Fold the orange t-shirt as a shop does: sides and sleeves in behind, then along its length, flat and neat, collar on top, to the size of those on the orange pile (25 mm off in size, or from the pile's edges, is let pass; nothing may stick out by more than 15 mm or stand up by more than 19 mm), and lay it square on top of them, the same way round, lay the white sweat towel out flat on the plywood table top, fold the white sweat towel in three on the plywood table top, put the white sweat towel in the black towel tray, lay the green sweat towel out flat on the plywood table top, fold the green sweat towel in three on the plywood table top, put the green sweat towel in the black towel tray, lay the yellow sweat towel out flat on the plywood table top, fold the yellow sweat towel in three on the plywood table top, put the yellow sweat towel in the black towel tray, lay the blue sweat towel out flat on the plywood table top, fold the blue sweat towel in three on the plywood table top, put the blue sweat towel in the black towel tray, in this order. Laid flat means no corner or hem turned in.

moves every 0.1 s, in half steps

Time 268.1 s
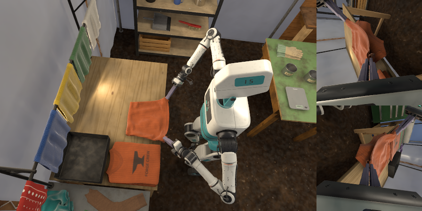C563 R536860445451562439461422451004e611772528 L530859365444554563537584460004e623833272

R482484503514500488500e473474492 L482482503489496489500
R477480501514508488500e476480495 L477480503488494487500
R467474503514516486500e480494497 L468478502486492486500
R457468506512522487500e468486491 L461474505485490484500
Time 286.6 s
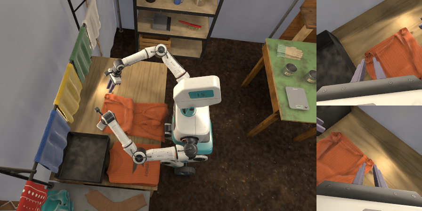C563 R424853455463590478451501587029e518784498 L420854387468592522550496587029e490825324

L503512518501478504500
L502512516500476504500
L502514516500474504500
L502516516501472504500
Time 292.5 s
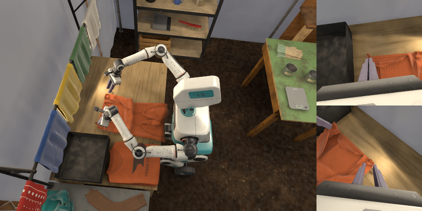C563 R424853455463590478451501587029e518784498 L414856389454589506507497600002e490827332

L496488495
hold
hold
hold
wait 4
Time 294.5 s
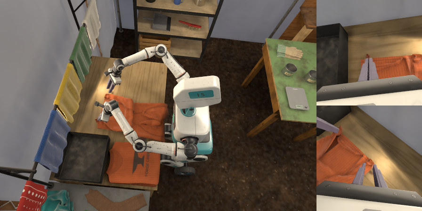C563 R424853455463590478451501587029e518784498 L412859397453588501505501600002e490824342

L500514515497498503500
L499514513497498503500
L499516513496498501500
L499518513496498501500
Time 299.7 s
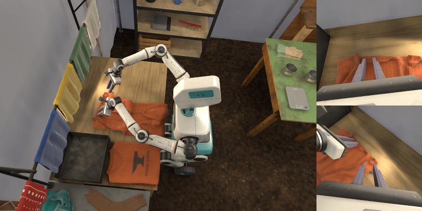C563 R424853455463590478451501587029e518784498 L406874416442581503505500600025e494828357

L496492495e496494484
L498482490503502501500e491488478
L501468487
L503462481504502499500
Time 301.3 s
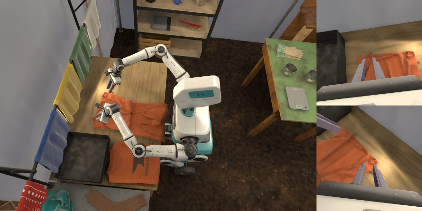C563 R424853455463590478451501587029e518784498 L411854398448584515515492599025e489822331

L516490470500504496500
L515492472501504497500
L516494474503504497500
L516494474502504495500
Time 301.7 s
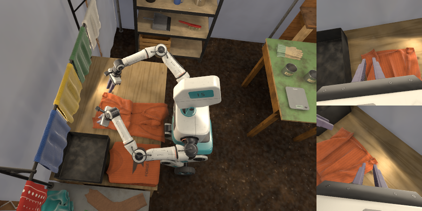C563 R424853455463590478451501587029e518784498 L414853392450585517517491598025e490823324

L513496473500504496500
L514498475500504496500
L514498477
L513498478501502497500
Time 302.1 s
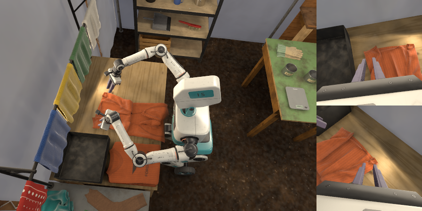C563 R424853455463590478451501587029e518784498 L417852387453586519520489597025e491823318

L510500481501502497500
L506502489
hold
hold
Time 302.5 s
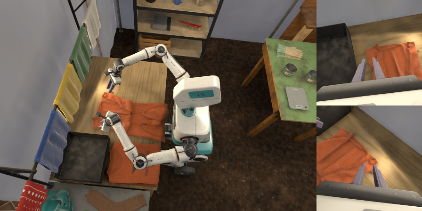C563 R424853455463590478451501587029e518784498 L419852384454587520521488597025e491824315

hold
hold
hold
L500498500
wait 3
R501500504 L499500503500502500500 B499500501
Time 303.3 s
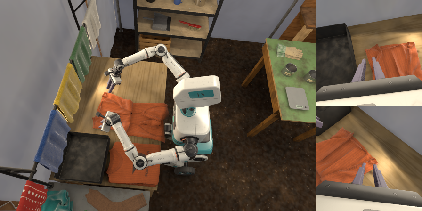C563 R424853455463590478451501587029e518784498 L419851384454587520521489597025e491824316

R503500507 L499500507 B499500504
R504500511 L500498511500502500500 B500500508
R505500513500502500500 L499500513500502500500 B500500512
R507502517500504500500e510506515 L499502518500504500500 B500500516
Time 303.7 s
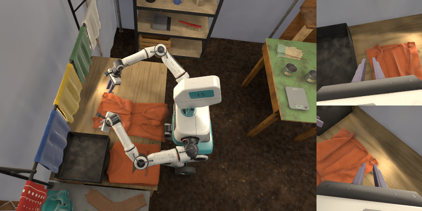C563 R423853453463590477449501586029e517784498 L419851382454587520520489597025e493824315

R509500522500504500500 L499500524500504500500 B500500519
R511500528500506500500 L499500529500504500500 B500500520
R512500536500506500500 L497500536500506500500 B500500520
R516500539500506500500 L497500540500508500500 B500500520
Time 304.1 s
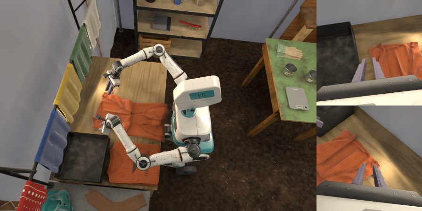C563 R422853450463590477448501585029e514785498 L419851379454587519518489598025e496823315

R516500539500508500500 L498500542500508500500 B500500518
R515500537500508500500 L498500538500506500500 B500500516
R512500536500506500500 L497498536500506500500 B500500513
R513500532500506500500 L498500533501506502500 B500500509
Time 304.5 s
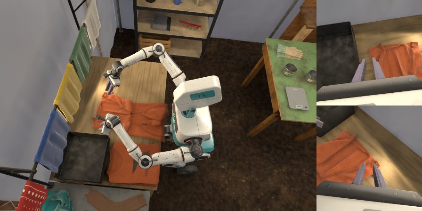C563 R422853450463590477448501585029e514785500 L419851379454587519518489598025e499821317

R510500526 L498500527501504502500
R509500522500504500500 L498500522500504500500
R506500519 L499500518
R504500511 L501500513500502500500
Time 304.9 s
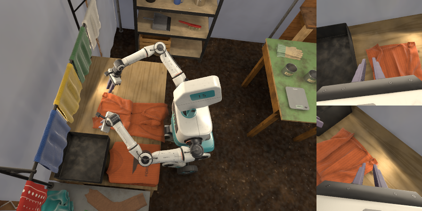C563 R424853455462590477450501587029e516785503 L419851383455587520521489597025e498821320

R502500506 L500500504
R501500502
R500500500500502500500
L500500500
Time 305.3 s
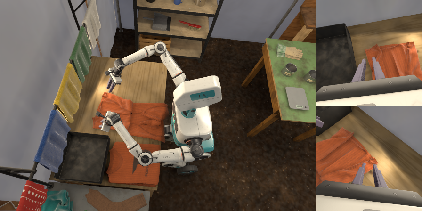C563 R424853455462590478450501587029e517785503 L419851384455587520521489597025e498821320

hold
hold
R497504497500506500500
R493508494501512502500
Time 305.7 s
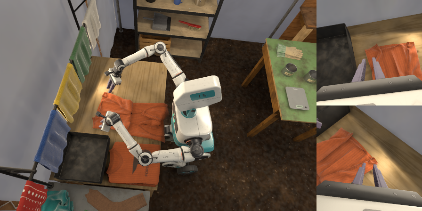C563 R424853455462590479453501588029e516785503 L419851384455587520521489597025e498821320

R490512491501514502500
R488514492501516502503
R486516493501520502500
R486516493501520504500
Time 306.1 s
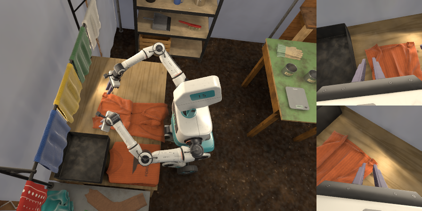C563 R421856453458589485465499594031e514783500 L419851384455587520521489597025e498821320

R486518493500522504500
R486520493500524504500
R487522494501524502500
R488522496501522502500e483500479
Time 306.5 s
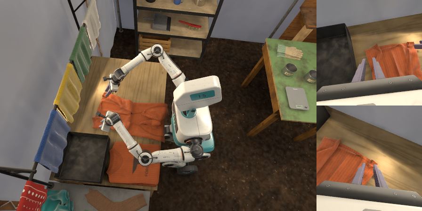C563 R418861452454588493482498598032e511780494 L419851384455587520521489597025e498821320

R487522499501518504500e483510490
R487524501501514502500e484514493
R488522498499510503500
R489524500499510503500
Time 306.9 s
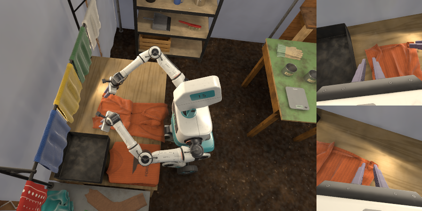C563 R415866451452587498492498600032e508782492 L419851384455587520521489597025e498821320

R489522500499510503500
R489522500501508502500
R492520501501508502500
R494518500501508502500e490514497
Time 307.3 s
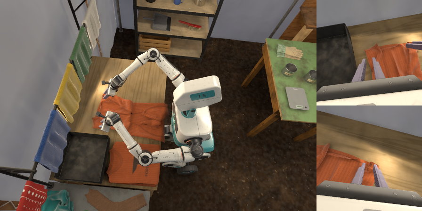C563 R413871452450587501499498600032e505783489 L419851384455587520521489597025e498821320

R494516500498506501500e491520504
R494514502498504501500e493516503
R498508501e496506500
R499502498e497502499
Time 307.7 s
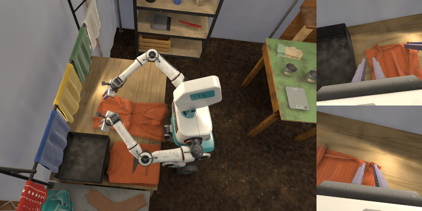C563 R412873452450587502502499600032e504786489 L419851384455587520521489597025e498821320

Re498502501
R500500500500502500500
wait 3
R500500500500500500491
hold
hold
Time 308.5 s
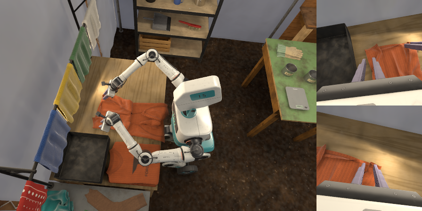C563 R412873452450587503503499600032e504786489 L419851384455587520521489597025e498821320

hold
hold
hold
R501500502500500500493
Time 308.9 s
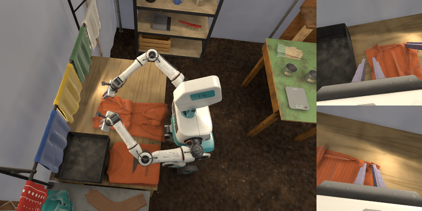C563 R412873452450587503503499600023e504786489 L419851384455587520521489597025e498821320

hold
hold
hold
R498500501500500500493
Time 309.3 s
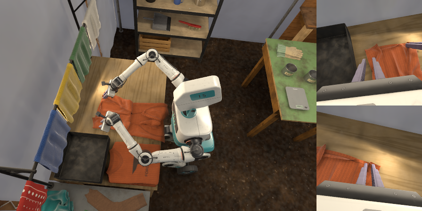C563 R412873452450587503503499600016e504786489 L419851384455587520521489597025e498821320

hold
hold
hold
R500500500500500500495
R501500502
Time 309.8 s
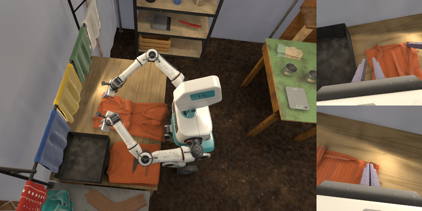C563 R412873452450587503503499600002e504786489 L419851384455587520521489597025e498821320

hold
hold
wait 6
R499494498
R499488498
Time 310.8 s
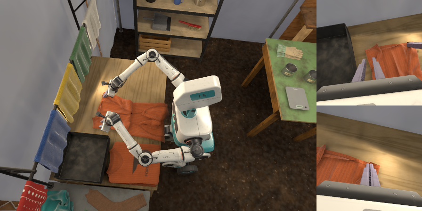C563 R412873452450587502503499600002e504786489 L419851384455587520521489597025e498821320

R499484496
R496484495
R496484495
R498486494
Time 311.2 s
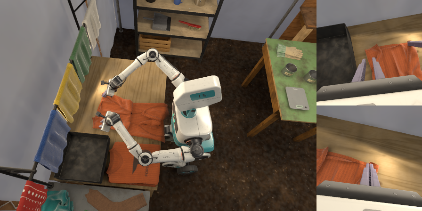C563 R412869451450587502503499600002e504785489 L419851384455587520521489597025e498821320

R499486492502498499500
R496486489
R495488487499500503500
R497490486
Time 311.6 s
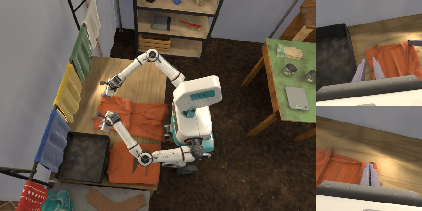C563 R411866449450586502502498600002e504784487 L419851384455587520521489597025e498821320

R495490483496502501500
R494490479496500501500
R493494477497500503500
R492494475497502503500
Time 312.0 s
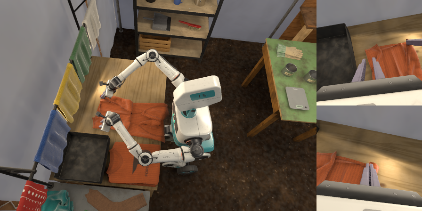C563 R410864445448586501502501600002e503783485 L419851384455587520521489597025e498821320

R494496474497502503500e493506492
R495498476497500503500e493510499
R495500478496498501500e493510499
R495500478496498501500e493510499
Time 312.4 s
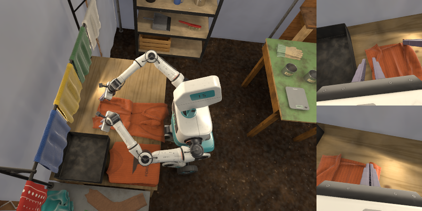C563 R409864440447585499503503600002e502784484 L419851384455587520521489597025e498821320

R496506480496498501500e493512499
R495508483497498503500e494512500
R495508483497498503500e494512500
R498512484496498501500e493512499
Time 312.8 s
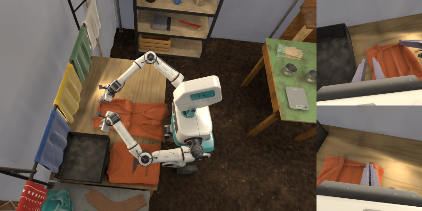C563 R408865436445584496501505600002e500787484 L419851384455587520521489597025e498821320

R498512484496498501500e493512499
R496512484e493512499
R497514486498498501500e493512499
R497512488496498501500e496510500
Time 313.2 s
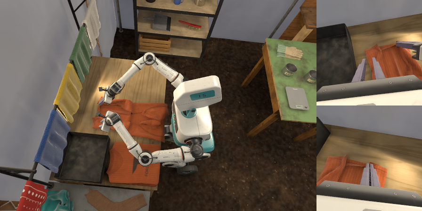C563 R407868432445583494500507600002e498789483 L419851384455587520521489597025e498821320

R500512489e496512501
R501512491499498503500e496512501
R500508494
R499502498
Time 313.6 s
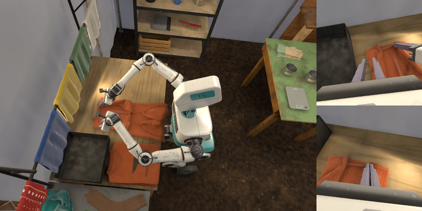C563 R407870430444582493499508600002e498791483 L419851384455587520521489597025e498821320

hold
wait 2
R496492500
R491484499499500503500
R488482498498500505500
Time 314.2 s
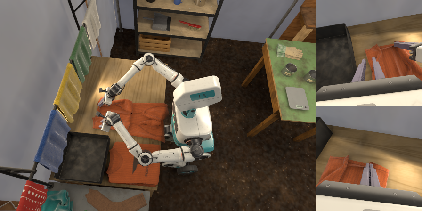C563 R406869430443582492499509600002e498791483 L419851384455587520521489597025e498821320

R488484498499500507500
R489488500499500507500
R491494499499500507500
R494502500500500506500
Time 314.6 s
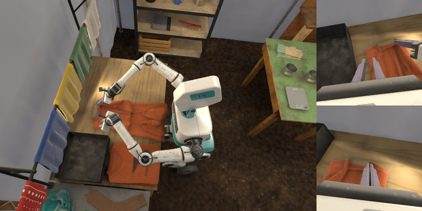C563 R404866430439579491498510600002e498790483 L419851384455587520521489597025e498821320

R494508502500500504500
R497510503
R497512503
R498508501501500502500
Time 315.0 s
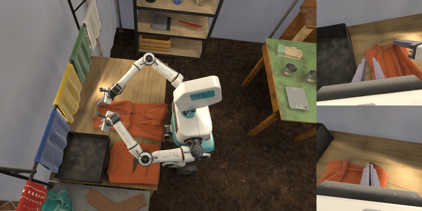C563 R403868430438578491498510600002e498791483 L419851384455587520521489597025e498821320

hold
hold
hold
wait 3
R504510505
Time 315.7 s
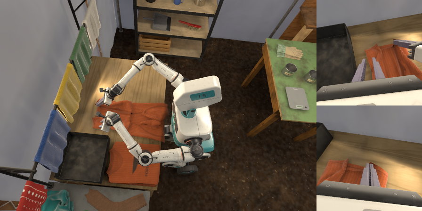C563 R403868430437577492498509600002e498791483 L419851384455587520521489597025e498821320

R506520510500498500510
R506518509
R503508503499500498520
R503500501499498498500
